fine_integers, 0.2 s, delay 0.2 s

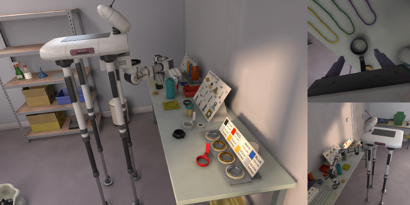R 490 572 895, 0 0 -100, 87 -50 0, 89. Base. Camera 257 -1408 1669, 7 88 -46, 99 -12 -8
49003,57160,89491,-27182,-15712,-50,8933,0,0,0

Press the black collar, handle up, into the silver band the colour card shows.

49261,57223,85051,-27178,-15709,-40,8933,1,-16,-1
